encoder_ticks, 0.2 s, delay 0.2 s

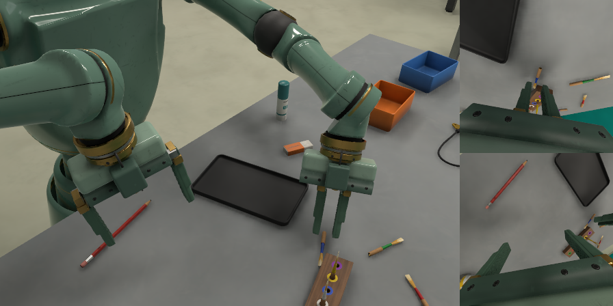R joints 111 50 -89 103 -114 98 -138, 552 -211 146, 14 18 -97, 31 92 22, 110. L joints 86 5 -61 45 97 -86 -5, 704 22 41, 21 -41 -89, 88 47 -1, 20. Torso joints 217. Camera 918 -437 584, -53 57 -63, 73 68 0
3306,2615,1032,3216,746,3159,482,110,3028,2110,1351,2564,3152,1075,1995,20,217

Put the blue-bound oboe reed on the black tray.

3306,2615,1032,3216,746,3159,482,110,3021,2064,1353,2481,3130,1117,1936,20,217
